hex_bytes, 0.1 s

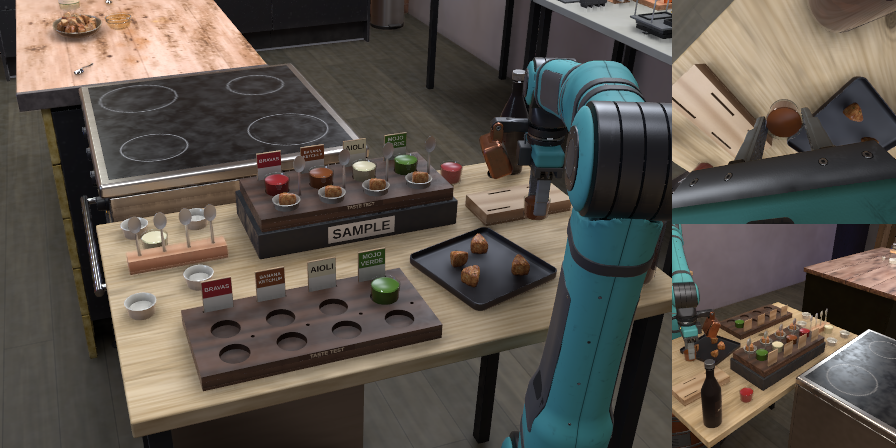R 361 697 1299, 0 100 0, -3 0 -100, 47. Camera 1587, 0 50 87, 100 0 0

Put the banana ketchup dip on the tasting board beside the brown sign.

70D8B77B27F87F882F97A
